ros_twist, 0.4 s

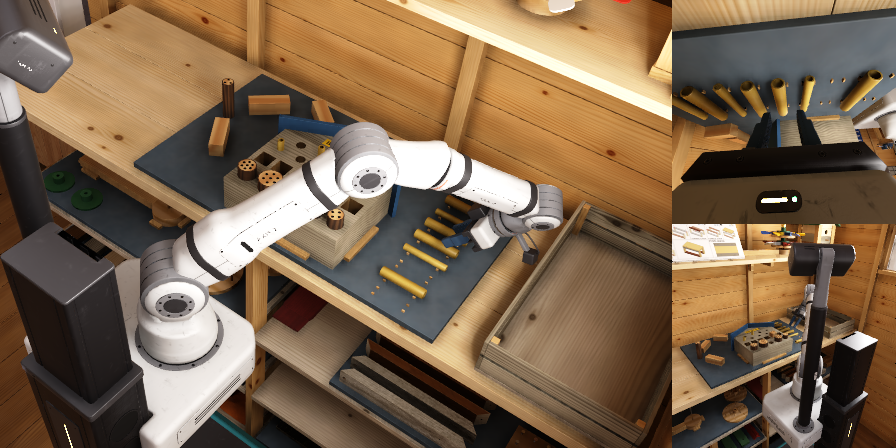R 531 -314 957, -1 64 -77, -100 -2 0, 36. Base. Camera -523 -658 2049, 60 36 -71, 58 -81 9

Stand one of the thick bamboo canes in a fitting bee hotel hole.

twist: {linear: {x: 0.010, y: -0.030, z: -0.035}, angular: {x: 0.19, y: -0.01, z: 0.01}}
gripper: {position: 0.036}
cmd_vel: {linear: {x: 0.000, y: 0.000}, angular: {z: 0.000}}
